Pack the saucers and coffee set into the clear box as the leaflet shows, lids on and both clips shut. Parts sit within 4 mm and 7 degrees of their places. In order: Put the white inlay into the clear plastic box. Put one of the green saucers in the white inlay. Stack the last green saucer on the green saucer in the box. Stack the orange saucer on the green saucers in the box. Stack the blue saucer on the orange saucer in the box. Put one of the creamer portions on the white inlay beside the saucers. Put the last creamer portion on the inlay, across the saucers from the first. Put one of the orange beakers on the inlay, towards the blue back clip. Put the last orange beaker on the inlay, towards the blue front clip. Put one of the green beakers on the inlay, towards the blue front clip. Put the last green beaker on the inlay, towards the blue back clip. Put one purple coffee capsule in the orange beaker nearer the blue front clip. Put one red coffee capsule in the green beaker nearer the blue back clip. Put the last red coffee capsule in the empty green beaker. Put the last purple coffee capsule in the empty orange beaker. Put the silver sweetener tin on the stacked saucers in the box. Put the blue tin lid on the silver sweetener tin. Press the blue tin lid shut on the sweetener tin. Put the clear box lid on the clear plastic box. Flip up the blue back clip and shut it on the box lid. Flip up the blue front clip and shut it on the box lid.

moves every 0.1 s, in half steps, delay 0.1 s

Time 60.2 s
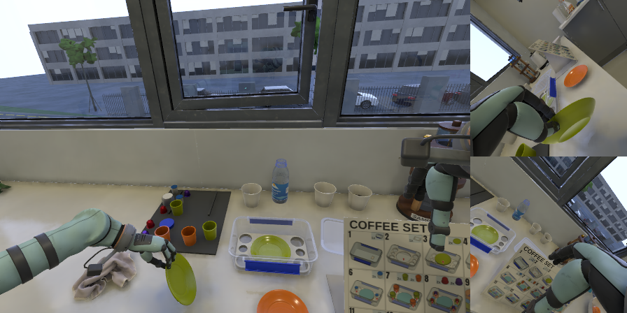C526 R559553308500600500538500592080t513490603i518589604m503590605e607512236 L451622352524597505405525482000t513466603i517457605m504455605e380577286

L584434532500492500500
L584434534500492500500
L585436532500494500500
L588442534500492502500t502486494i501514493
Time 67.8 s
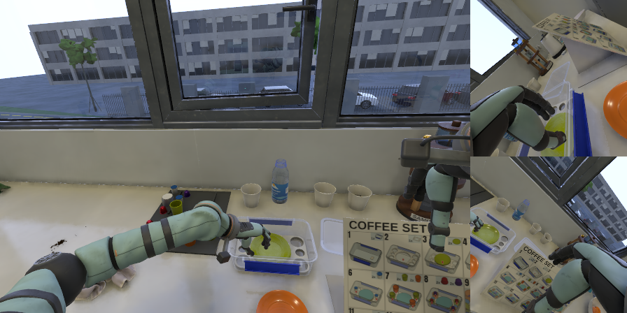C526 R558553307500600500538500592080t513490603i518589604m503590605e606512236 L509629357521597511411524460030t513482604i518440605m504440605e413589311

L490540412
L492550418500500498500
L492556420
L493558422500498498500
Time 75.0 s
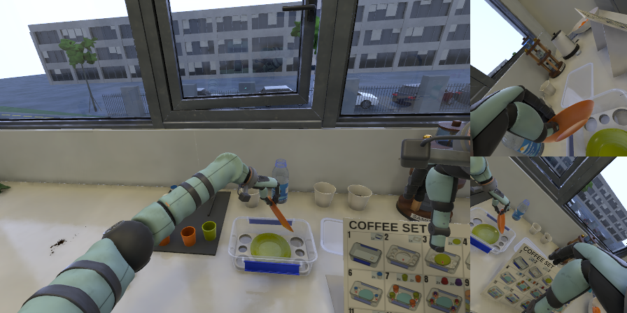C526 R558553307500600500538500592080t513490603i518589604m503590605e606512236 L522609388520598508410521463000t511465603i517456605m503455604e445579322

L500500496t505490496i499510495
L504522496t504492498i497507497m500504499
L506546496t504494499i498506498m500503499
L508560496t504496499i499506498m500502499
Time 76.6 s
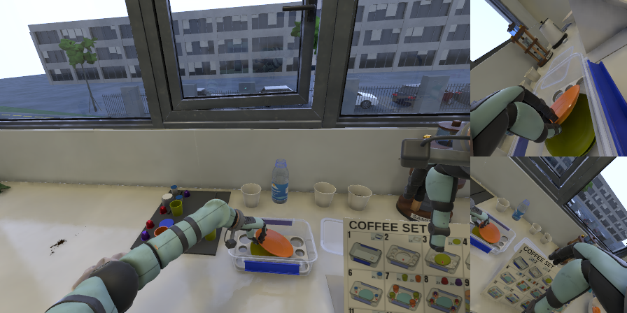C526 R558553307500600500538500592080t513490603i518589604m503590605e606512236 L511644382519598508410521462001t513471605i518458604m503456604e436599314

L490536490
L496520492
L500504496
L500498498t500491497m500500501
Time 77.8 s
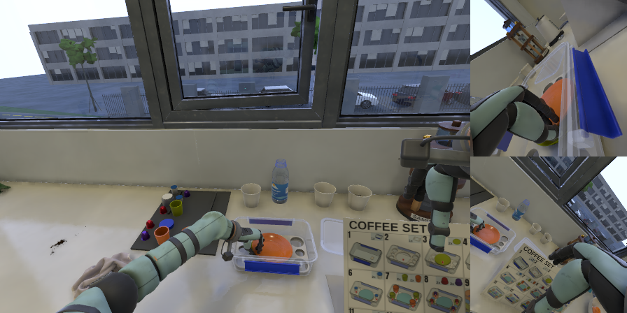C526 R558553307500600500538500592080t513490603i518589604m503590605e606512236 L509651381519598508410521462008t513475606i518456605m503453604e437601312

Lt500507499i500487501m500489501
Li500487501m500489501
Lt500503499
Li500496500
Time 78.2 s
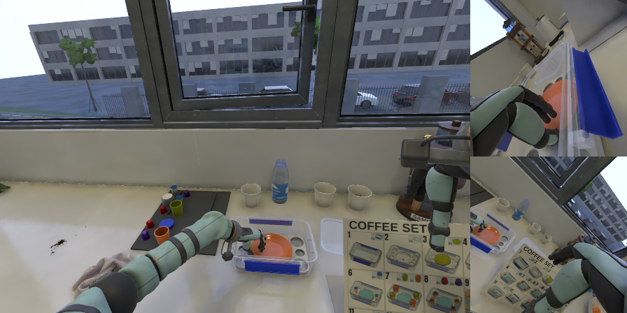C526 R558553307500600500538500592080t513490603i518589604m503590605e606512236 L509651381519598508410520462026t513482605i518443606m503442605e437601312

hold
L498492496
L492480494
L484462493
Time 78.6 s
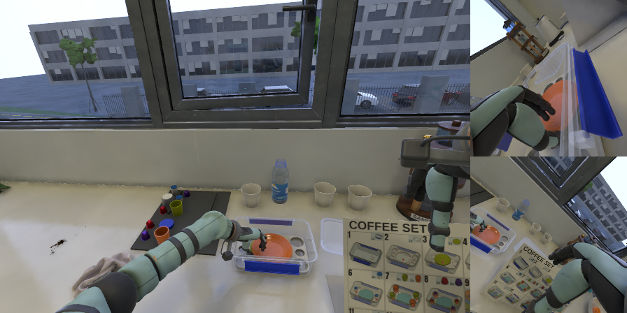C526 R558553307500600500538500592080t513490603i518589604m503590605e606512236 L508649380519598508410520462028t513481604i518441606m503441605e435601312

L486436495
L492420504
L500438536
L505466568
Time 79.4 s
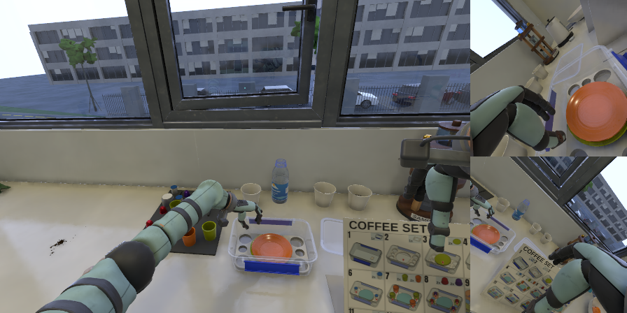C526 R558553307500600500538500592080t513490603i518589604m503590605e606512236 L507634395519598507410521462028t513481604i518441606m503441605e446588319

hold
hold
hold
hold
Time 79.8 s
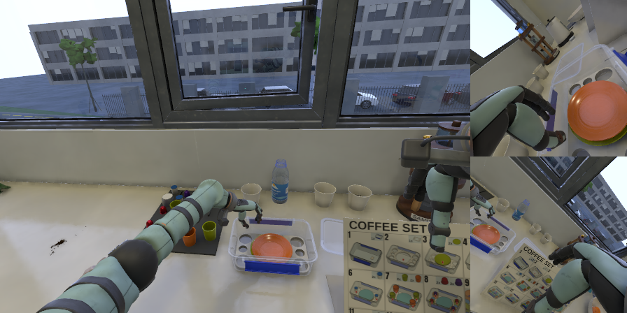C526 R558553307500600500538500592080t513490603i518589604m503590605e607512236 L507634395519598508410521462028t513481604i518441606m503441605e447588319

R485490477 L482480499500490500500i500499500m500499500
R466482453 L462460502498482500500
R449474434 L444442502498474500500e426484503
R443472424 L432432505498468500500
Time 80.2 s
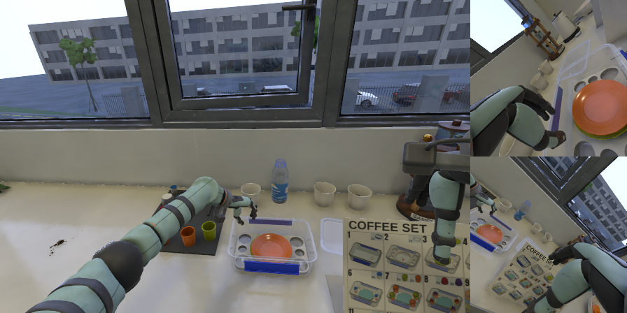C526 R552550298500600501538500592080t513490603i518589604m503590605e604507232 L499627396518598510415520451029t513481604i518440606m503440605e434587319

R453476434 L428430507498466500500
R468482451 L430430509498464500500
R485490475 L432430511496464502500
L432430511496464502500
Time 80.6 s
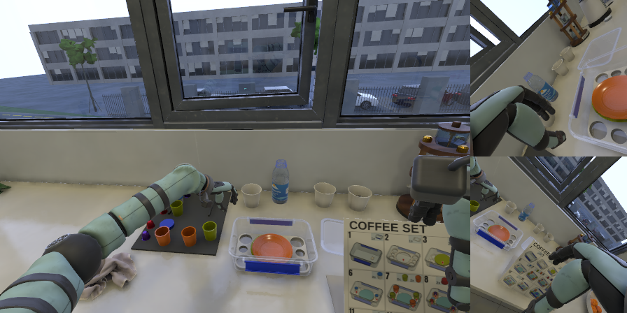C526 R545547288500600501538499592080t513490603i518589604m503590605e602502229 L484612398514598512432518429029t513481604i518440606m503440605e419579318

R502498496 L432430509498464500500
L432428509498466500500
L430426509498466500500
L434430507498466502500
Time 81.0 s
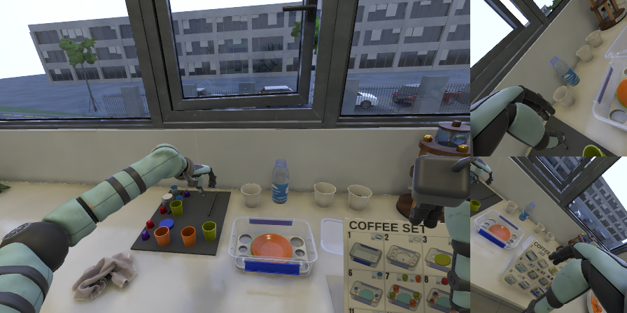C526 R545547288500600500538500592080t513490603i518589604m503590605e602502228 L468597400510598514453517413029t513481604i518440606m503440605e409570315

L446444506498472502500
L462458506498480500500
L480478501
L496492498500496502500
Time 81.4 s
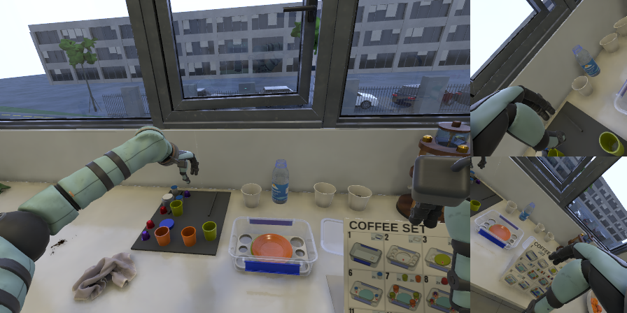C526 R545547288500600500538500592080t513490603i518589604m503590605e602502228 L459589402508599514467516407029t513481604i518440606m503440605e406564314

hold
hold
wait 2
R500496496 L502494496
R500494494
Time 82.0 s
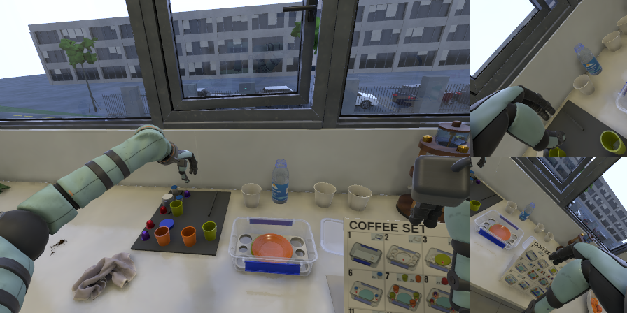C526 R545547288500600500538500592080t513490603i518589604m503590605e602502228 L459589402507599514468515407029t513481604i518440606m503440605e407564314

hold
R502496496
hold
hold
B501499498
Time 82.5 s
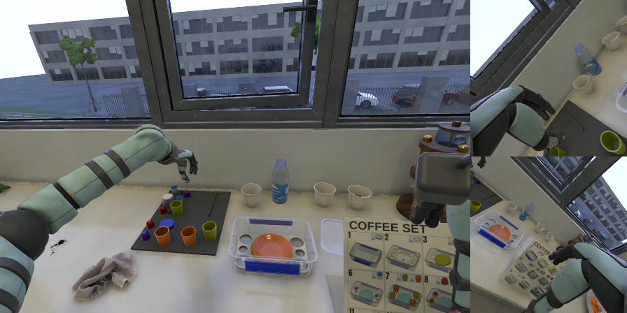C526 R545546288500600500538500592080t513490603i518589604m503590605e602502228 L459588401507599514468516407029t513481604i518440606m503440605e407564314

B505493491
B510483479
B516472466
B521463456
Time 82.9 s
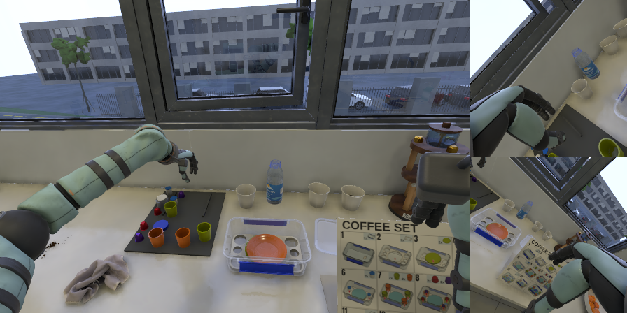C526 R546546288501600500538500592080t513490603i518589604m503590605e608502226 L461589402508599514468516407029t513481604i518440606m503440605e414564317

B526455447
B528450440
B530446434
B531444432
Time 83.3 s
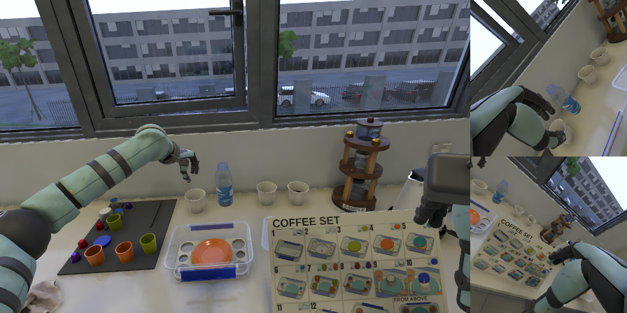C526 R546547287500600500538500592080t513490603i518589604m503590605e606502224 L460589401507599514467515407029t513481604i518440606m503440605e413564317

B530445433
B529447436
L499494494 B527451441
B524457448
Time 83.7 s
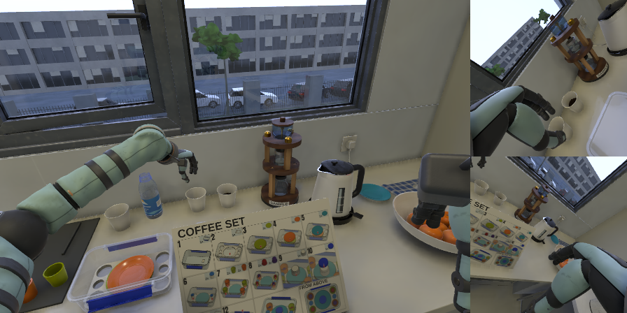C526 R545546287500600500538500592080t513490603i518589604m503590605e604502225 L459588401507599514468515407029t513481604i518440606m503440605e411564316

B520465458
B515474469
B509485481
B504494492
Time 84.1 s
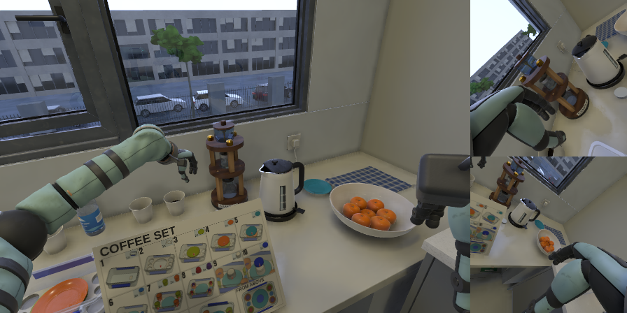C526 R544546287499600500538500592080t513490603i518589604m503590605e600501227 L458588401506599514467515407029t513481604i518440606m503440605e405564314

B506498493
B515496484
B527492473
B537488463
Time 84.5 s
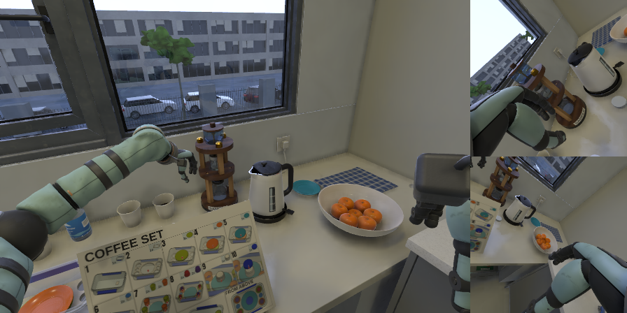C525 R546546288501600501538499592080t513490603i518589604m503590605e606502231 L460588402508599514468516407029t513481604i518440606m503440605e413565320

B545485453
B550482446
B555480441
B558479439
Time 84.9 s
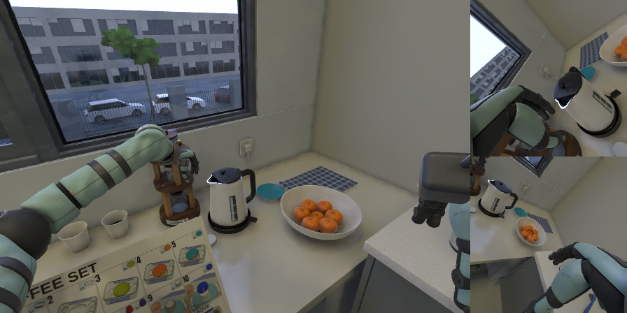C526 R546547288500600500538500592080t513490603i518589604m503590605e604502227 L460589401507599514467515407029t513481604i518440606m503440605e412564319

B559479437
B558479438
B555480441
B550482446
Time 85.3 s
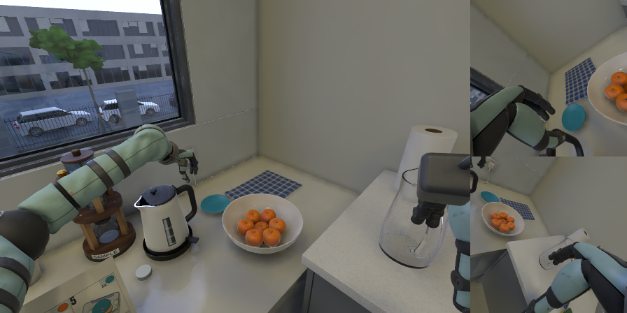C526 R545546287500600500538500592080t513490603i518589604m503590605e604502227 L460589401507599514468515407029t513481604i518440606m503440605e411564318

B544485453
B536488463
B526491472
B516495483
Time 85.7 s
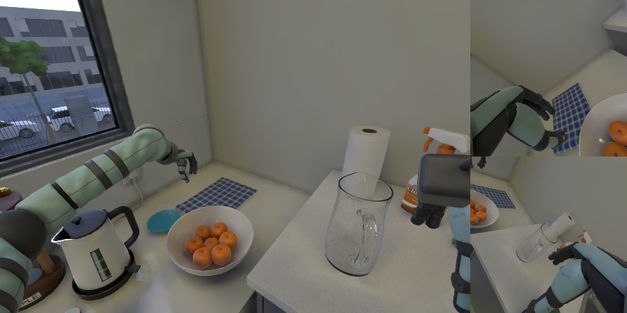C526 R545546287500600500538500592080t513490603i518589604m503590605e601501226 L459588400507599514468515407029t513481604i518440606m503440605e406564314

B506498493
hold
hold
hold
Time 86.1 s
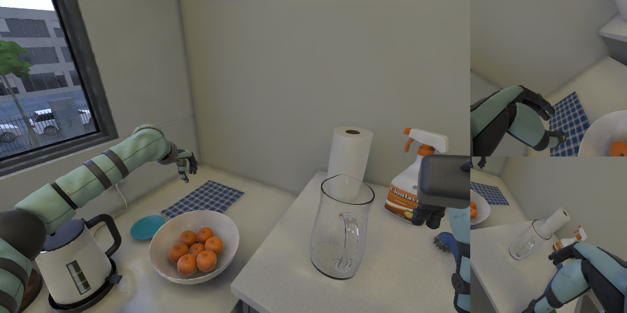C526 R545546287500600500538500592080t513490603i518589604m503590605e601502228 L459588401507599514468516407029t513481604i518440606m503440605e406564314

hold
hold
hold
hold
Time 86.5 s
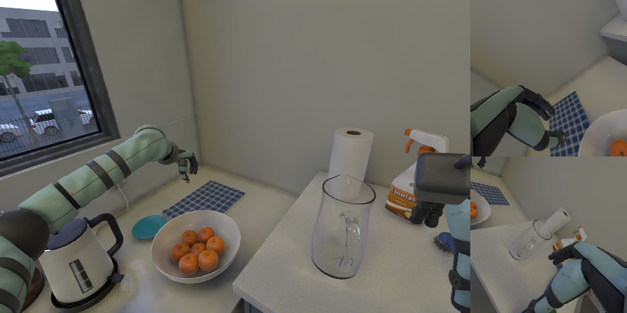C526 R545547288500600500538500592080t513490603i518589604m503590605e601502228 L459589401507599514468515407029t513481604i518440606m503440605e407564314

hold
hold
R502500498 L502498498
R504512500e500510502 L504512500e506520506
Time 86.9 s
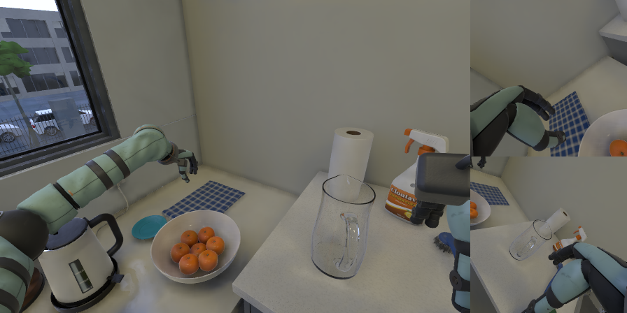C526 R545546288500600500538500592080t513490603i518589604m503590605e602502228 L459588401507599514468516407029t513481604i518440606m503440605e407564315

R504528502e500522502 L502530500e504542508
R502542502498500502500e500534506 L502546500498500500500e500554510
R502550500e502540508 L500552500e498556510
R500546498e502540508 L500544498e496554508
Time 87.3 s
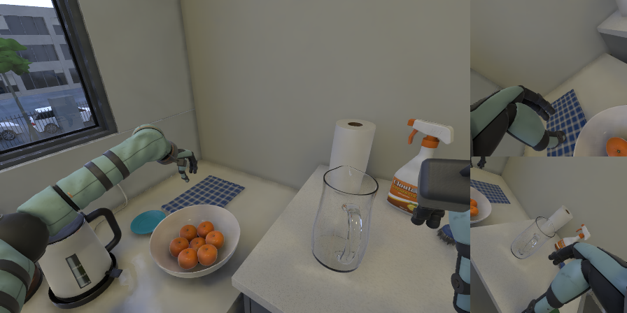C527 R544547285499600499538501593080t513490603i518589604m503590605e601501226 L458590398507599513468514406029t513481604i518440606m503440605e405567312

R500538496e502538508 L502536496e496548508
R500530494e502536506 L500528494e496542508
R500526492e502536504 L500522494e494540508
R500518492502500498500e500536500 L500512494502500500500e494536510
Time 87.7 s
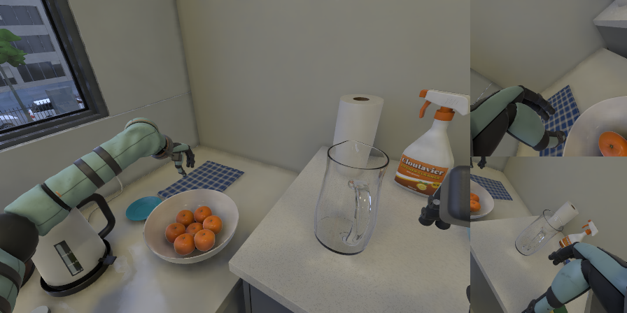C530 R541545279499600499538501593080t513490603i518589604m503590605e598498220 L455588392507599513468515406029t513481604i518440606m503440605e400566307

R500504492e498518498 L500498494
R500494494 L500490496
hold
hold
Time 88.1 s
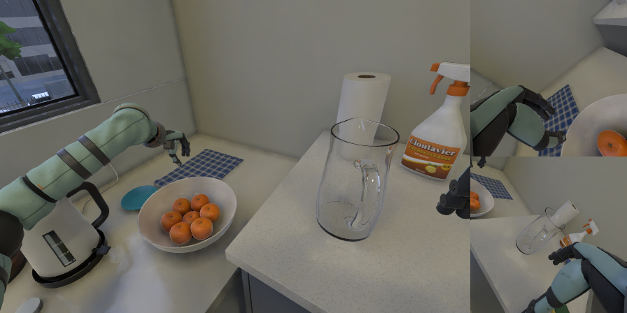C531 R540541275500600500537500593080t513490603i518589604m503590605e597494216 L453582388507599514468516406029t513481604i518440606m503440605e398562304

hold
L480492505500494500500
L454484508500484500500
L430482509498476500500
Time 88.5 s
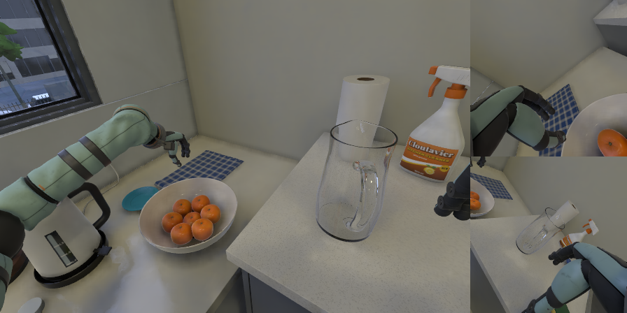C531 R540541275500600500537500593080t513490603i518589604m503590605e597494217 L450582389507599514472515405029t513481604i518440606m503440605e396561303

L416486511498470502500
L414504513498466502500
L422524513498466502500
L432548511498466502500
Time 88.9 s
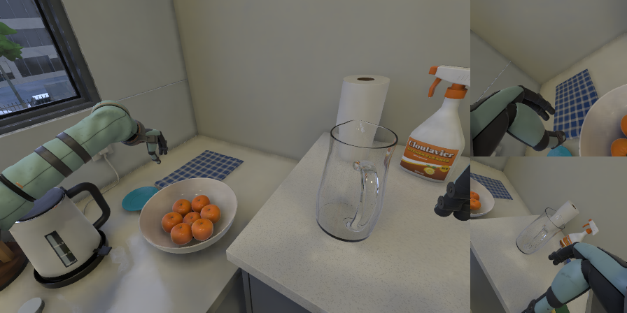C531 R540541275500600500537500593080t513490603i518589604m503590605e597494217 L432582392503599514494514401029t513481604i518440606m503440605e392558300

L440564508498466502500
L448576506498468502500
L456582504500470502500
L460586503500472502500
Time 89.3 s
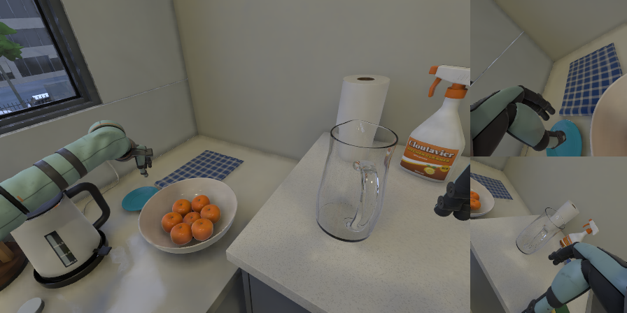C531 R540541275500600500537500593080t513490603i518589604m503590605e597494217 L419597394499599512519512402029t513481604i518440606m503440605e391563298

L462588503498472500500
L462584503498472500500
L464580503498472502500
L470566501500478502500
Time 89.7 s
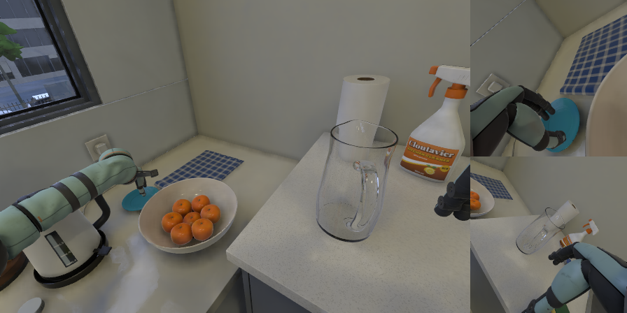C531 R540541275500600500537500593080t513490603i518589604m503590605e597494217 L410617395497599510539510409029t513481604i518440606m503440605e394572299

L478546499500484502500
L490522498
L498502498
hold
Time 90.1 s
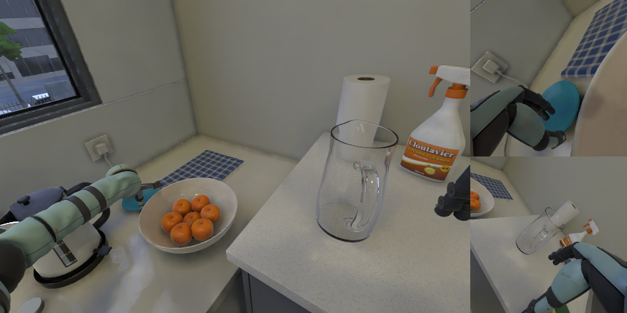C531 R540541275500600500537500593080t513490603i518589604m503590605e597494217 L406626395495599509548510413029t513481604i518440606m503440605e395575299

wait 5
L502494498
hold
hold
hold
L500512498500498500500
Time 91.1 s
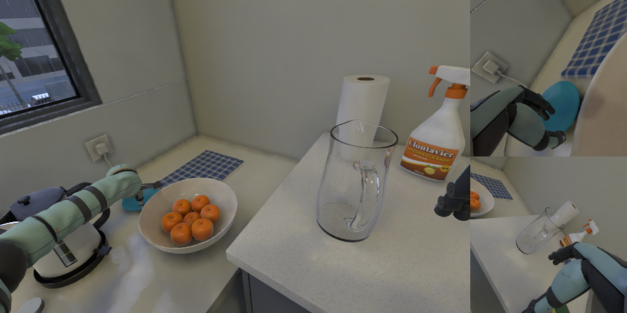C531 R540541275500600500537500593080t513490603i518589604m503590605e597494217 L406626395495599509548510413029t513481604i518440606m503440605e395575300

L498528498
L496530500
L496526504
L496518506
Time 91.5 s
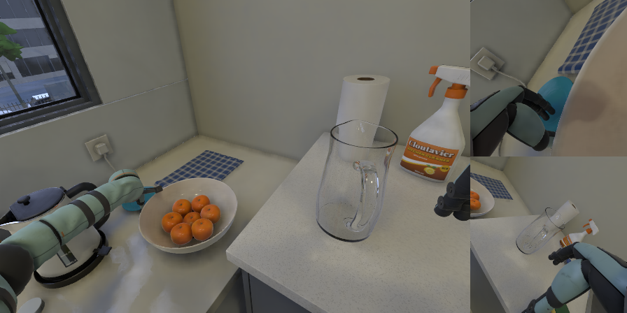C531 R540541275500600500537500593080t513490603i518589604m503590605e597494217 L405632396495599509549510413029t513481604i518440606m503440605e398579300

L494510508
hold
hold
hold
